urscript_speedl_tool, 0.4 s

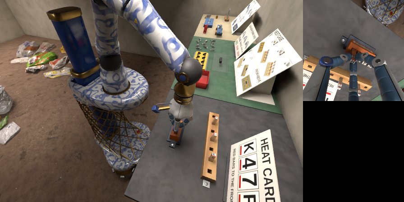R 100 462 323, 1 100 0, 35 0 94, 10, tips 0 -13 146, 11 6 146, -12 6 146. Base. Camera 558, -1 71 71, 100 1 0

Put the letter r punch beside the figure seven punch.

speedl(in_tool([0.000, 0.000, 0.040, 0.00, 0.00, 0.00]), a=5)
rq_move(238)
set_thumb([0.000, -0.018, 0.007])
set_index([0.027, 0.011, 0.013])
set_middle([-0.024, 0.014, 0.012])
set_base([0.000, 0.000, 0.000])
